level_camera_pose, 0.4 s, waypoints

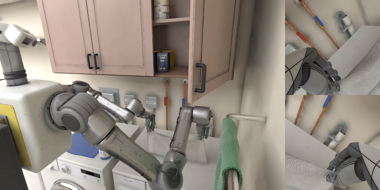R 299 566 877, 3 100 5, 45 -6 89, 2, tips 19 50 133, 25 69 135, 6 67 134, -11 64 131. L 21 566 997, 4 100 5, -61 7 -79, 2, tips 17 -40 135, 27 -56 136, 7 -60 135, -11 -52 132. Camera 754, -2 32 95, 100 5 0
R575642469503600505545494589002t500500500i500500500m500500500r500500500 L505641499504600505439507421002t500500500i500500500m500500500r500500500

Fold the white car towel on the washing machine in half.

R575652469503600505545494589000t502522489i498486496m500494498r500501500 L505652500504600505439507421000t503473488i494515493m499509496
